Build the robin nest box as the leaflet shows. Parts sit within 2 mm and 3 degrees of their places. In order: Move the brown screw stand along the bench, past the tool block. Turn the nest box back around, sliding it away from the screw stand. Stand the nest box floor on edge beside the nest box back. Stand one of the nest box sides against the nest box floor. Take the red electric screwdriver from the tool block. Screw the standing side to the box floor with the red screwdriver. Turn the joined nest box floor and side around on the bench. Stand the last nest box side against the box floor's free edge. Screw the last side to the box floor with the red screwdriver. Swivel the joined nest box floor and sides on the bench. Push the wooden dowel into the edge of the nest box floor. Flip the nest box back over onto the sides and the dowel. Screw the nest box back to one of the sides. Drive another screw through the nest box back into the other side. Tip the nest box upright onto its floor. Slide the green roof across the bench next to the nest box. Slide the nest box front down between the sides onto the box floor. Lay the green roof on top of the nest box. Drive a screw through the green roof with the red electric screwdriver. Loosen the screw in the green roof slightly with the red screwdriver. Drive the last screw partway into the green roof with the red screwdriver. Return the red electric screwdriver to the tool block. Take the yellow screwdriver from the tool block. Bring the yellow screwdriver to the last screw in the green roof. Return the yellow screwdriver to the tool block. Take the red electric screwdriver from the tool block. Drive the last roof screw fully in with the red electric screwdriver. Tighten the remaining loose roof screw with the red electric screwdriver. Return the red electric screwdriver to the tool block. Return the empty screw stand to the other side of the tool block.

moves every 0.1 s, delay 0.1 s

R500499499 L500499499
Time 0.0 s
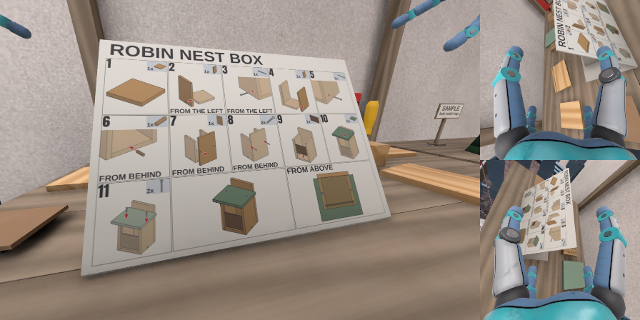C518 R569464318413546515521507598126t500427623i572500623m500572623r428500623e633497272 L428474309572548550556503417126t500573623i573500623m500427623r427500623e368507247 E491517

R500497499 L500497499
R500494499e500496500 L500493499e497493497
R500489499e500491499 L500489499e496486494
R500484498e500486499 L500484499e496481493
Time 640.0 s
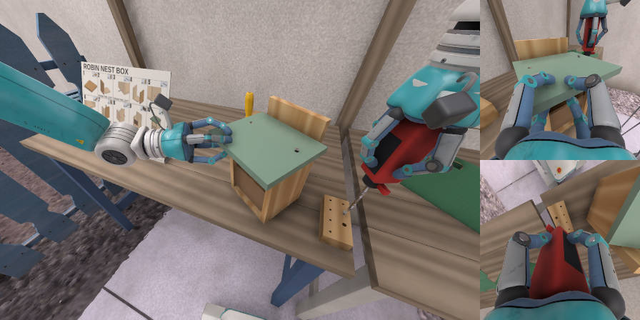C542 R560543296500600498506502600034t500476622i522500622m500523622r474500622e621478258 L494551319600501504504429429017t500518622i519500622m500487623r487500622e395496301 E512542

R514499509501507500500 Li454498444r543499440
R508498506500504500500 Li454498444r543499440
R503498502500502500500 Li454498444r543499440
Li454498444r543499440
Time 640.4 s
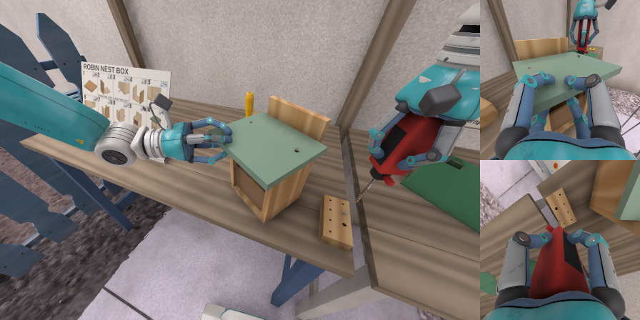C542 R564544299499600498513502599034t500476622i522500622m500523622r474500622e622478257 L494551319600501504504429429017t500518622i519500622m500487623r487500622e395496301 E512542

Li454498444r543499440
Li454498444r543499440
Li454498444r543499440
R499497499 Li454498444r543499440
Li454498444r543499440
Li454498444m500544437r543499440
Li454498444r543499440
Li454498444r543499440
Li454498444r543499440
R499498498 Li454498444r543499440
R499501499 Li454498444r543499440
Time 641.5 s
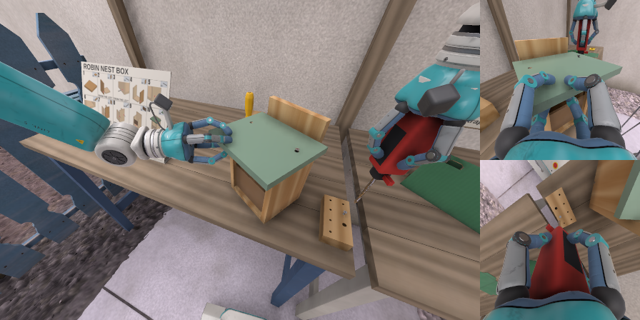C542 R564544299500600498513502599034t500476622i522500622m500523622r474500622e622478257 L494551319600501504504429429017t500518622i519500622m500487623r487500622e395496301 E512542

R499505499 Li454498444r543499440
R501510498501500501500 Li454498444r543499440
R501513498 Li454498444r543499440
R500514499 Lt500467476i454498444r543499440
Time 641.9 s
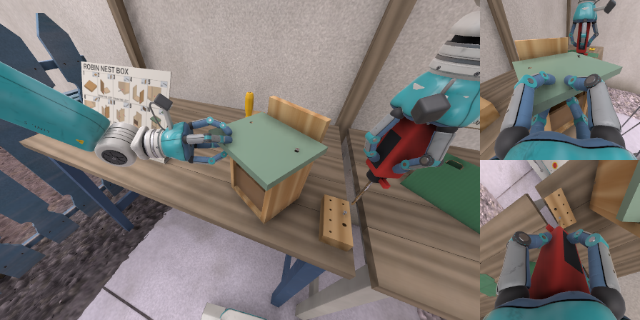C542 R564547299499600499513501599034t500476622i522500622m500523622r474500622e622480256 L494551319600501504504429429017t500518622i519500622m500487623r487500622e395496301 E512542

R499512500 Li454498444r543499440
R500507498501500500500 Li454498444r543499440
R500503498 Li454498444r543499440
Li454498444r543499440
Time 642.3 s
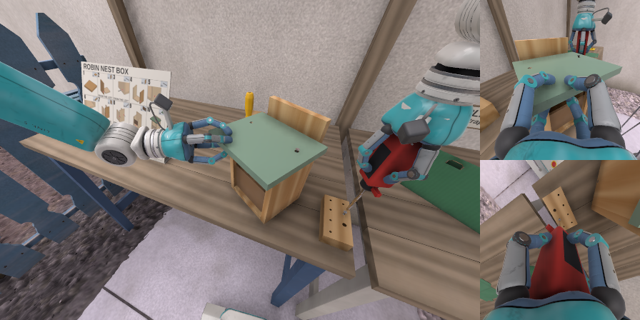C542 R564553299499600500513500599034t500476622i522500622m500523622r474500622e621483256 L494551319600501504504429429017t500518622i519500622m500487623r487500622e395496301 E512542

R499498499 Li454498444r543499440
Li454498444r543499440
Li454498444r543499440
Li454498444r543499440
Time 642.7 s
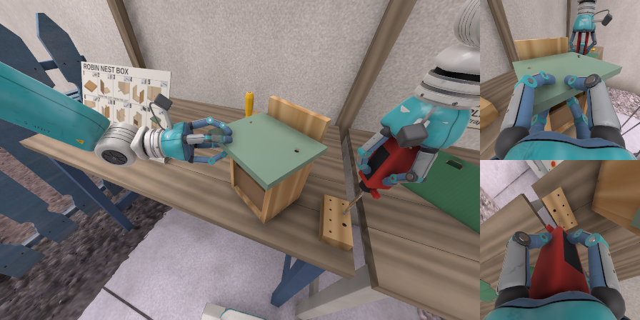C542 R564553299499600500513500599034t500476622i522500622m500523622r474500622e621483256 L494551319600501504504429429017t500518622i519500622m500487623r487500622e395496301 E512542

R500499498 Li454498444r543499440
R500500499 Li454498444r543499440
R500501499 Li454498444r543499440
R500501499 Li454498444r543499440
R499501498 Li454498444r543499440
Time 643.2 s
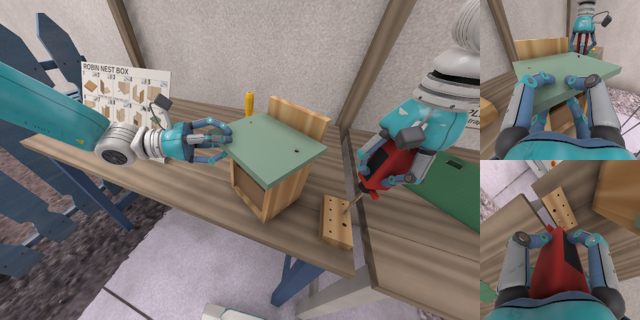C542 R564555299498600500513500599034t500476622i522500622m500523622r474500622e621484256 L494551319600501504504429429017t500518622i519500622m500487623r487500622e395496301 E512542

R499502498 Li454498444r543499440
R500497499 Li454498444r543499440
Li454498444r543499440
Li454498444r543499440
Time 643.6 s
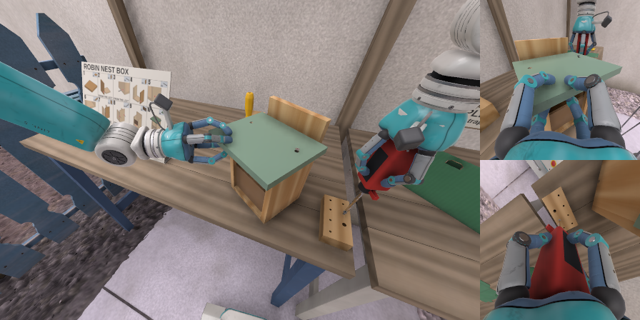C542 R564554299499600500513500599034t500476622i522500622m500523622r474500622e621484256 L494551319600501504504429429017t500518622i519500622m500487623r487500622e395496301 E512542

Li454498444r543499440
Li454498444r543499440
Li454498444r543499440
R500498499500504500500 Li454498444r543499440
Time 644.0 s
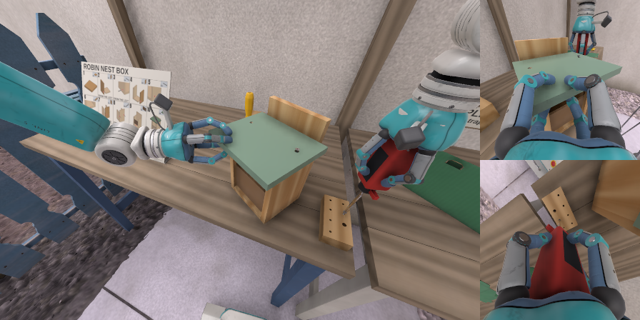C542 R564554299499600500513500599034t500476622i522500622m500523622r474500622e621484256 L494551319600501504504429429017t500518622i519500622m500487623r487500622e395496301 E512542

R500500499500512500500 Li454498444r543499440
R499500499500518500500 Li454498444r543499440
R499501499499520500500 Li454498444r543499440
R500501499499519500500 Li454498444r543499440
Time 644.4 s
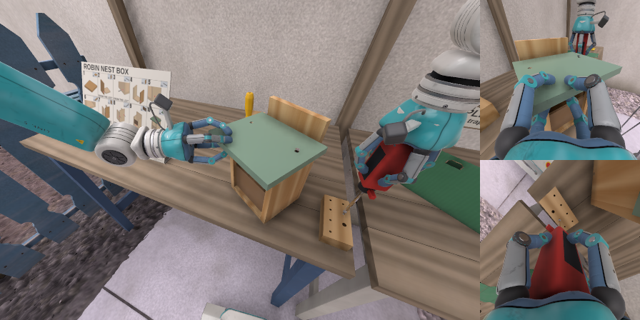C542 R564555299499600500535500594034t500476622i522500622m500523622r474500622e621485256 L494551319600501504504430429017t500518622i519500622m500487623r487500622e395496301 E512542

R500500499499519500500 Li454498444r543499440
R500500498500519500500 Li454498444r543499440
R500500499500520500500 Li454498444r543499440
R501499499500520501500 Li454498444r543499440
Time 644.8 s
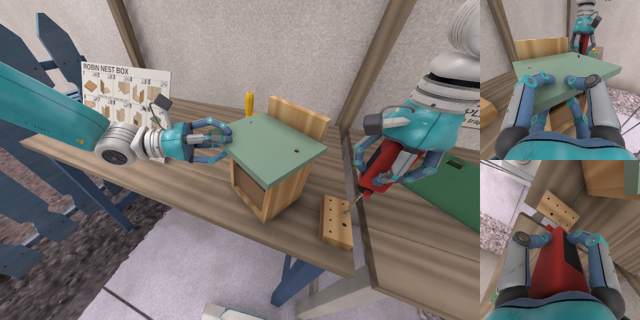C542 R564555299499600500557501582034t500476622i522500622m500523622r474500622e621486256 L494551319600501504504429429017t500518622i519500622m500487623r487500622e395496301 E512542

R500499499500519500500 Li454498444r543499440
R501499500499519500500 Li454498444r543499440
R500500501499519500500 Li454498444r543499440
R500500499500519500500 Li454498444r543499440
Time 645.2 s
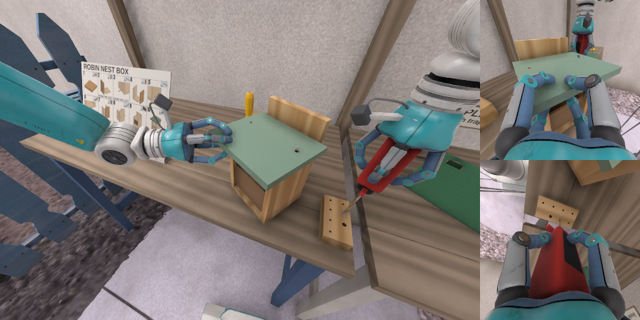C542 R564555300498600499578502562034t500476622i522500622m500523622r474500622e621487255 L494551319600501504504429429017t500518622i519500622m500487623r487500622e395496301 E512542

R500500498500519500500 Li454498444r543499440
R500500498500515500500 Li454498444r543499440
R500500499 Li454498444r543499440
R500500499500502500500 Li454498444r543499440
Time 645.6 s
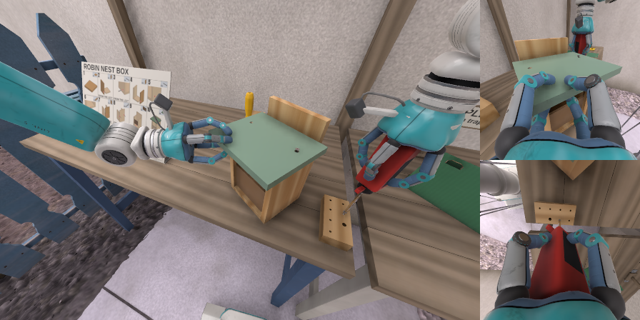C542 R564555300498600500591501541034t500476622i522500622m500523622r474500622e621489255 L494551319600501504504430429017t500518622i519500622m500487623r487500622e395496301 E512542

Li454498444r543499440
Li454498444r543499440
Li454498444r543499440
Li454498444r543499440
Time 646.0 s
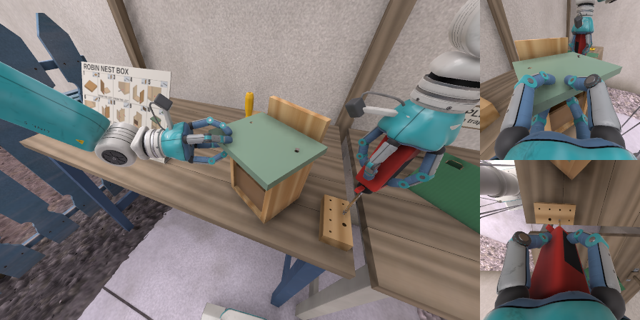C542 R564555300498600500591501541034t500476622i522500622m500523622r474500622e621489255 L494551319600501504504429429017t500518622i519500622m500487623r487500622e395496301 E512542

R500497498 Li454498444r543499440
R500494498 Li454498444r543499440
R500488499 Li454498444r543499440
R500480499 Li454498444r543499440
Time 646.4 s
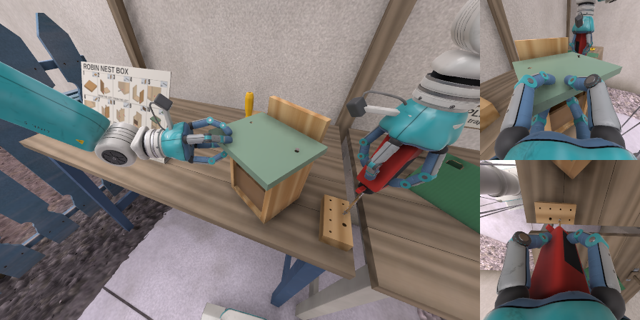C542 R564554299498600500591502541034t500476622i522500622m500523622r474500622e621488254 L494551319600501504504429429017t500518622i519500622m500487623r487500622e395496301 E512542

R499476499 Li454498444r543499440
R499476499 Lt500468476i454498444r543499440
R500480499 Li454498444r543499440
R500485499 Li454498444r543499440
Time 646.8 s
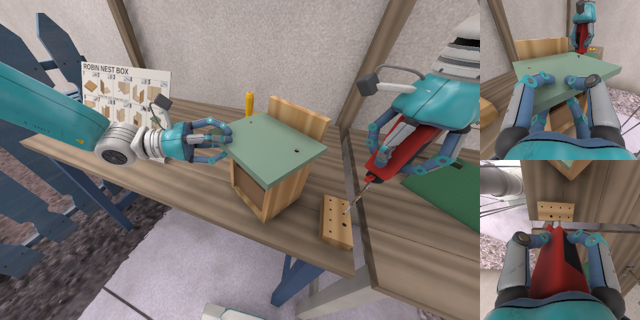C542 R565545300498600500591502541034t500476622i522500622m500523622r474500622e622483255 L494551319600501504504429429017t500518622i519500622m500487623r487500622e395496301 E512542

R500491499 Li454498444r543499440
R499495499 Li454498444r543499440
Li454498444r543499440
Li454498444r543499440
Li454498444r543499440
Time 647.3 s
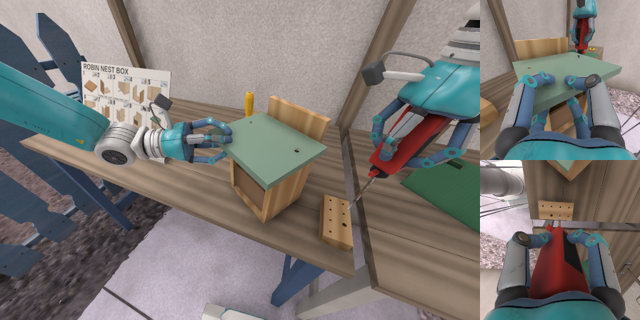C542 R564543300498600500591502541034t500476622i522500622m500523622r474500622e622482255 L494551319600501504504429429017t500518622i519500622m500487623r487500622e395496301 E512542

R499493498 Li454498444r543499440
R499487499 Li454498444r543499440
R498477499 Li454498444r543499440
R496466499 Li454498444r543499440
R494455499 Li454498444r543499440
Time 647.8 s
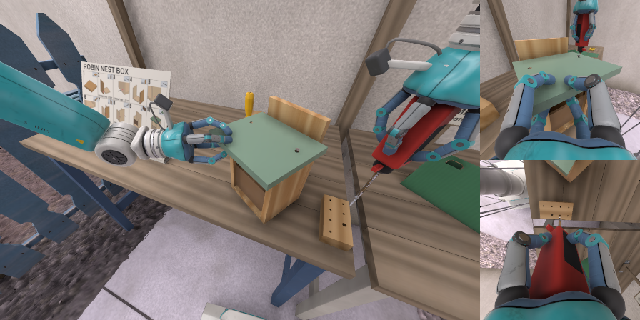C542 R564538300498600500591502541034t500476622i522500622m500523622r474500622e622480255 L494551319600501504504429429017t500518622i519500622m500487623r487500622e395496301 E512542

R493447500 Li454498444r543499440
R492445500 Li454498444r543499440
R491445500 Li454498444r543499440
R485449502 Li454498444r543499440
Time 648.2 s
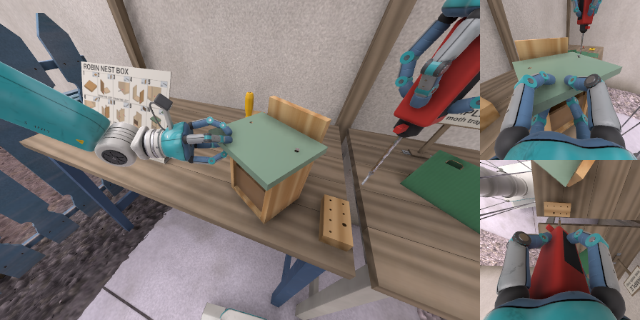C542 R561515300498600500591501541034t500476622i522500622m500523622r474500622e620467259 L494551319600501504504429429017t500518622i519500622m500487623r487500622e395496301 E512542

R477454505 Li454498444r543499440
R468461508 Li454498444r543499440
R460467511e464473523 Li454498444r543499440
R456475515e460472522 Li454498444r543499440
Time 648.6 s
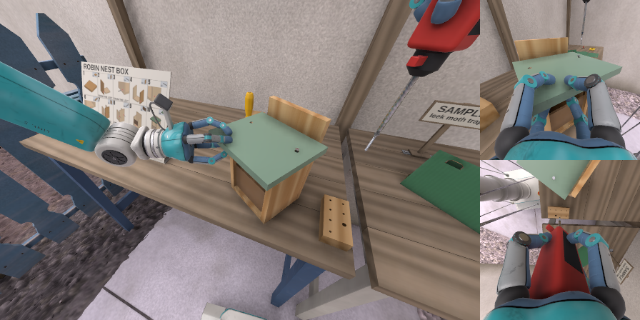C542 R552499303498600500591502541034t500476622i522500622m500523622r474500622e613460265 L494551319600501504504429429017t500518622i519500622m500487623r487500622e395496301 E512542

R456482520e457480521 Li454498444r543499440
R457490525 Li454498444r543499440
R458497530 Li454498444r543499440
R459503534 Li454498444r543499440
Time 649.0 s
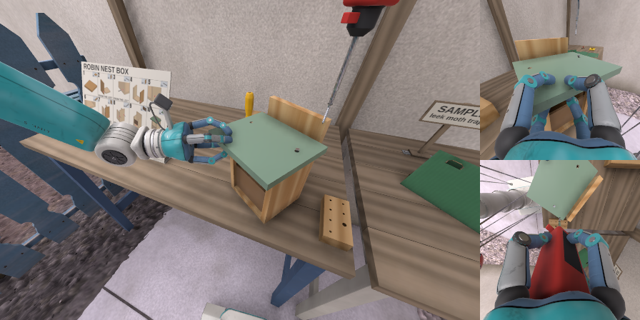C542 R532492314499600499591502541034t500476622i522500622m500523622r474500622e590451277 L494551319600501504504429429017t500518622i519500622m500487623r487500622e395496301 E512542

R460506535 Li454498444r543499440
R463507533 Li454498444r543499440
R467508527502499499500 Li454498444r543499440
R475507520 Li454498444r543499440
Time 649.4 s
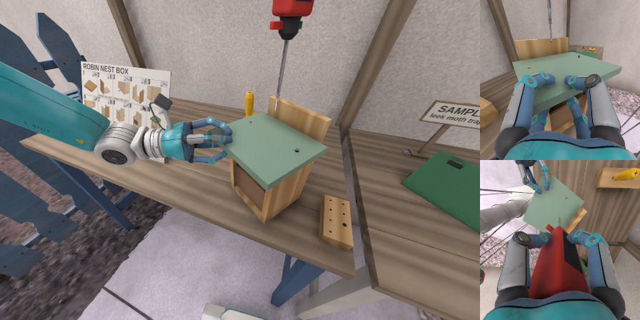C542 R515495329499600499591501541034t500476622i522500622m500523622r475500622e567452281 L494551319600501504504429429017t500518622i519500622m500487623r487500622e395496301 E512542

R484505514501500500500 Li454498444r543499440
R493502508 Li454498444r543499440
R498500502 Li454498444r543499440
Li454498444r543499440
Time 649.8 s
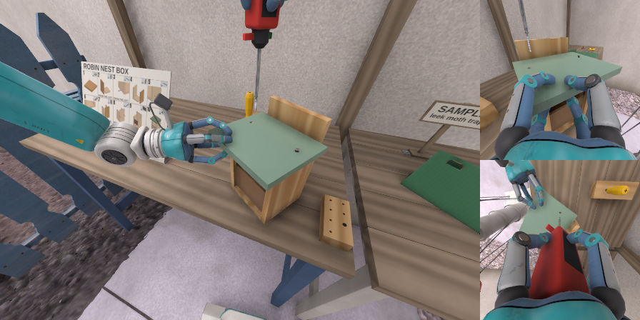C542 R509498335500600500591500541034t500476622i522500622m500523622r474500622e558453281 L494551319600501504504429429017t500518622i519500622m500487623r487500622e395496301 E512542

R500498499 Li454498444r543499440
Li454498444r543499440
Li454498444r543499440
R499498498 Li454498444r543499440
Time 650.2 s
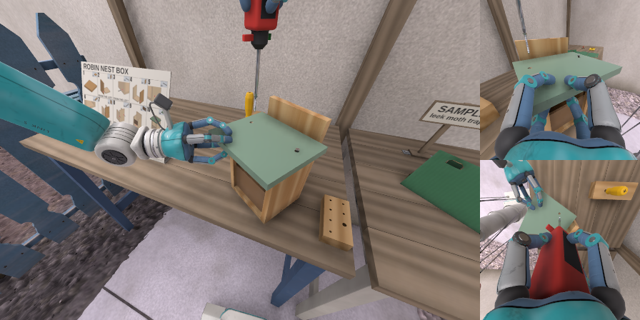C542 R509498335500600500591500541034t500476622i522500622m500523622r474500622e558453281 L494551319600501504504429429017t500518622i519500622m500487623r487500622e395496301 E512542

R498500498 Li454498444r543499440
R497503499 Li454498444r543499440
R497506500 Li454498444r543499440
R497507500 Li454498444r543499440
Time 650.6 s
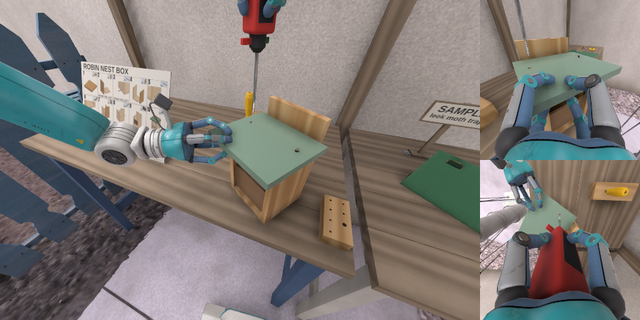C542 R508501335500600500591500541034t500476622i522500622m500523622r474500622e557455281 L494551319600501504504429429017t500518622i519500622m500487623r487500622e395496301 E512542

R499507498501500501500 Li454498444r543499440
R500505497 Li454498444r543499440
R500502498500500500500 Li454498444r543499440
R499500499 Li454498444r543499440
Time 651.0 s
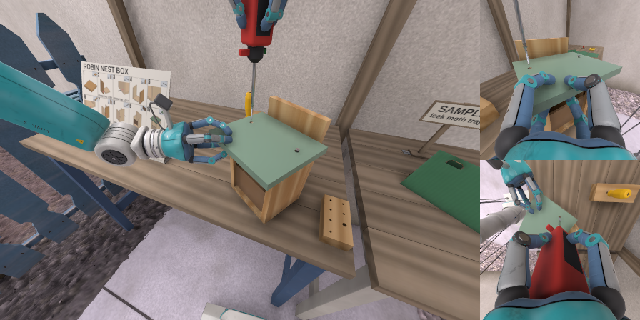C542 R508504335499600501591501541034t500476622i522500622m500523622r474500622e558456282 L494551319600501504504429429017t500518622i519500622m500487623r487500622e395496301 E512542

Li454498444r543499440
Li454498444r543499440
Li454498444r543499440
Li454498444r543499440
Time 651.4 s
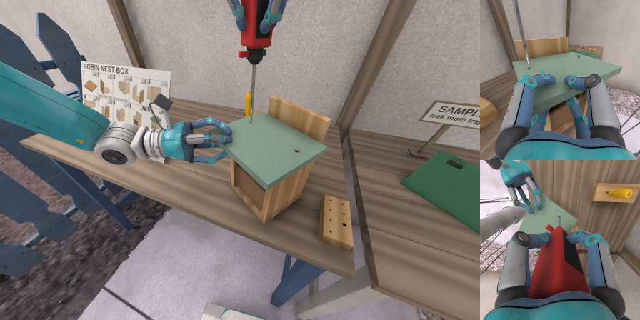C542 R508504335499600500591501541034t500476622i522500622m500523622r474500622e558457282 L494551319600501504504429429017t500518622i519500622m500487623r487500622e395496301 E512542

Li454498444r543499440
Li454498444r543499440
R500498499 Li454498444r543498440
R500500498 Li454498444r543498440
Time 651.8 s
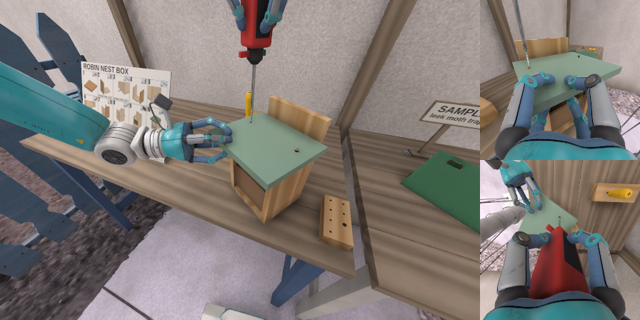C542 R508504335499600500591501541034t500476622i522500622m500523622r474500622e558457282 L494551319600501504504429429017t500518622i519500622m500487623r487500622e395496301 E512542

R500502498 Li454498444r543498440
R500503498 Li454498444r543498440
R500503499 Li454498444r543498440
R500503499 Li454498444r543498440
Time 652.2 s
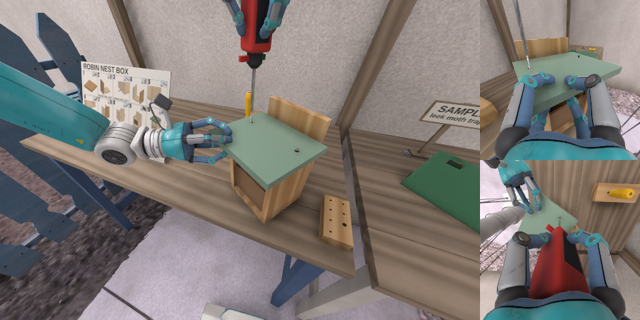C542 R508507335499600501591501541034t500476622i522500622m500523622r474500622e558458282 L494551319600501504504429429017t500518622i519500622m500487623r487500622e395496301 E512542

R500504498 Li454498444r543498440
R500504498 Li454498444r543498440
R500503499 Li454498444r543498440
R499502499 Li454498444r543498440
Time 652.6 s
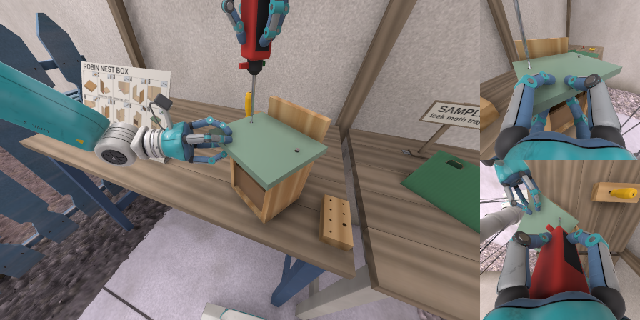C542 R508509335499600500591501541034t500476622i522500622m500523622r474500622e558459282 L494551319600501504504429429017t500518622i519500622m500487623r487500622e395496301 E512542

R499502498 Li454498444r543498440
R500502498 Li454498444r543498440
R500497499 Li454498444r543498440
R500497499 Li454498444r543498440
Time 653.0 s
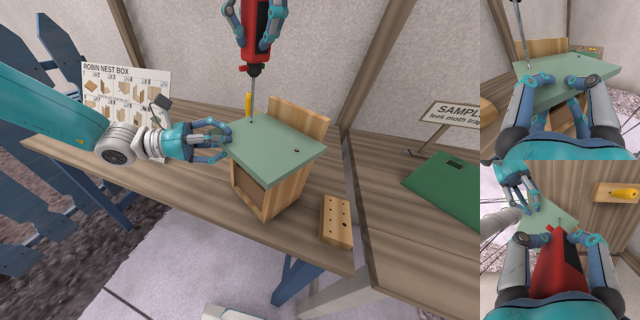C542 R508510335499600501591501541034t500475622i522500622m500523622r474500622e558459282 L494551319600501505504430429017t500518622i519500622m500487623r487500622e395496301 E512542

Li454498444r543498440
Li454498444r543498440
Li454498444r543498440
Li454498444r543498440
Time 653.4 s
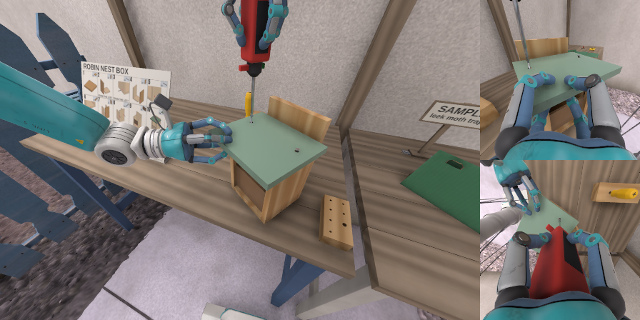C542 R508510335499600500591501541034t500476622i522500622m500523622r474500622e558459282 L494551319600501504504429429017t500518622i519500622m500487623r487500622e395496301 E512542

R500498498 Lt500468477i454498444r543498440
R500499498 Li454498444r543498440
Li454498444r543498440
R500500498 Li454498444r543498440
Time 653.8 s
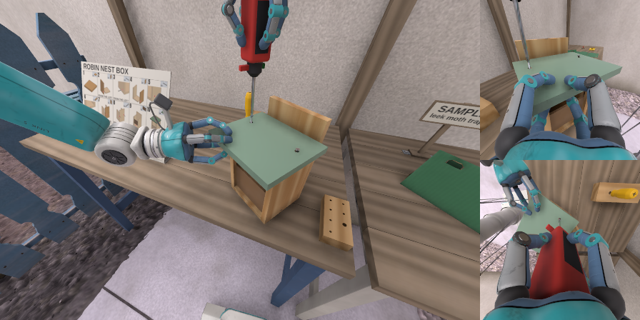C542 R508510335499600501591501541034t500476622i522500622m500523622r475500622e559459282 L494551319600501504504429429017t500518622i519500622m500487623r487500622e395496301 E512542

Li454498444r543498440
Li454498444r543498440
Li454498444r543498440
Li454498444r543498440
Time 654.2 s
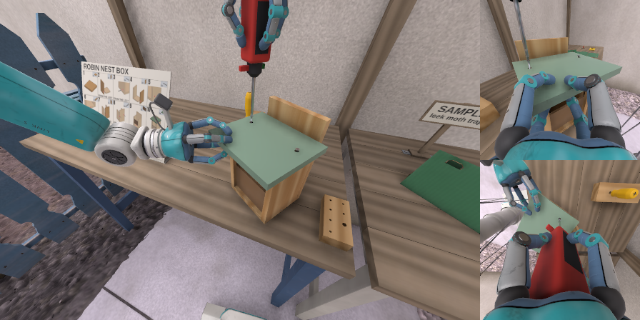C542 R508510335499600501591501541034t500476622i522500622m500523622r475500622e559459282 L494551319600501505504430429017t500518622i519500622m500487623r487500622e395496301 E512542

Li454498444r543498440
Li454498444r543498440
Li454498444r543498440
Li454498444r543498440
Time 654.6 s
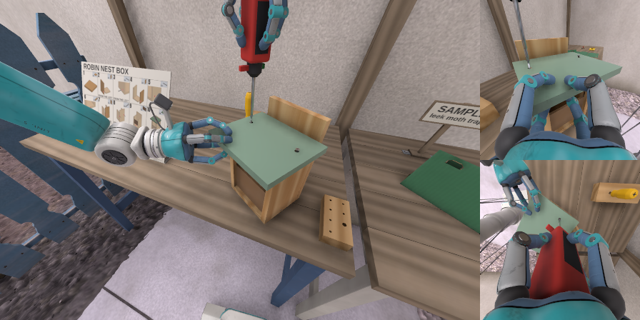C542 R508510335499600501591501541034t500476622i522500622m500523622r475500622e559459282 L494551319600501504504429429017t500518622i519500622m500487623r487500622e395496301 E512542

R500502499 Li454498444r543498440
R500503499 Li454498444r543498440
R500504498 Li454498444r543498440
R500505498 Li454498444r543498440
R500506499 Li454498444r543498440
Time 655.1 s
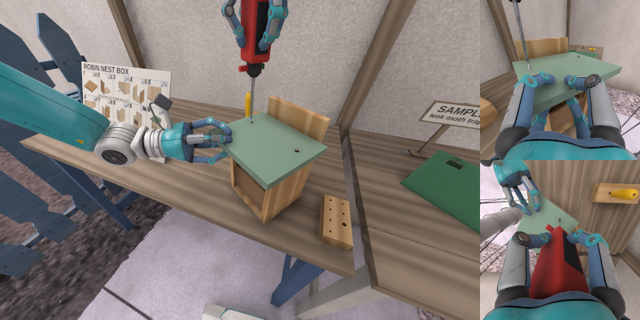C542 R508510335499600501591501542034t500476622i522500622m500523622r475500622e559460282 L494551319600501504504430429017t500518622i519500622m500487623r487500622e395496301 E512542

Li454498444r543498440
Li454498444r543498440
Li454498444r543498440
Li454498444r543498440
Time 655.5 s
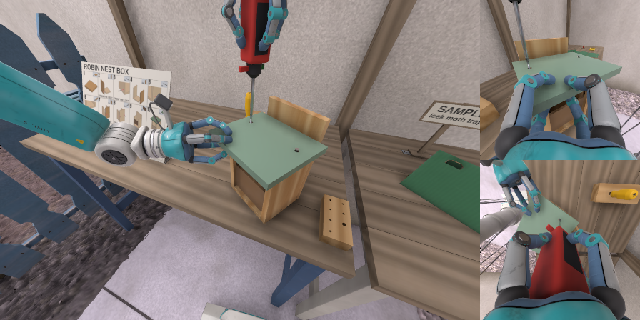C542 R508510335499600501591501542034t500476622i522500622m500523622r475500622e559460282 L494551319600501505504430429017t500518622i519500622m500487623r487500622e395496301 E512542

Li454498444r543498440
R500505499 Li454498444r543498440
Li454498444r543498440
Li454498444r543498440
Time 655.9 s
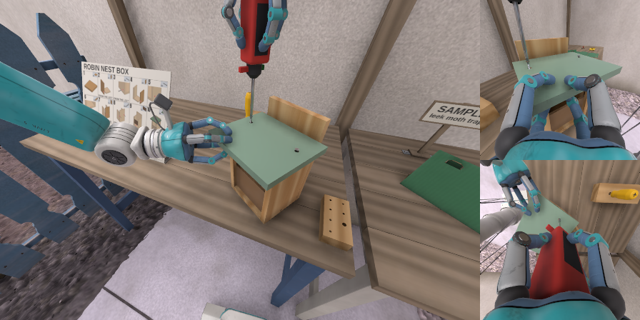C542 R508510335499600501591501542034t500476622i522500622m500523622r475500622e559460282 L494551319600501505504429429017t500518622i519500622m500487623r487500622e395496301 E512542

Li454498444r543498440
Li454498444r543498440
R500505498 Li454498444r543498440
Ri453499451r550499449 Li454498444r543498440
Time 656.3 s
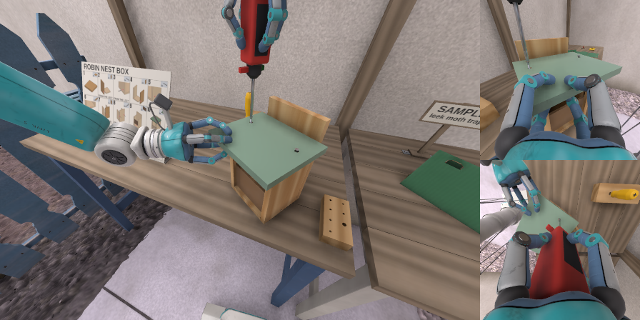C542 R508510335499600501591501542034t500476622i522500622m500523622r475500622e559460282 L494551319600501504504429429017t500518622i519500622m500487623r487500622e395496301 E512542

R501506499 Li454498444r543498440
R501507499 Li454498444r543498440
R500509499 Li454498444r543498440
R500510499 Li454498444r543498440
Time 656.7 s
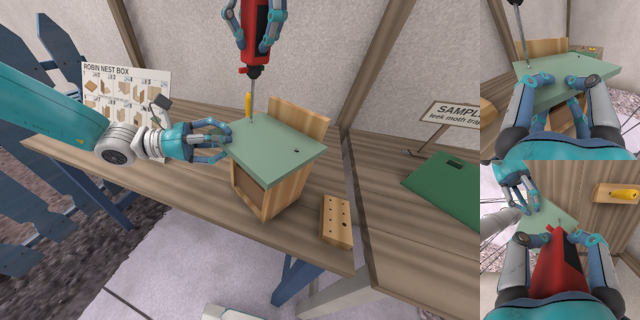C542 R508511335499600501591501542034t500476622i522500622m500523622r475500622e559460282 L494551319600501504504430429017t500518622i519500622m500487623r487500622e395496301 E512542

R500511499 Li454498444r543498440
Li454498444r543498440
R501512499 Li454498444r543498440
Li454498444r543498440
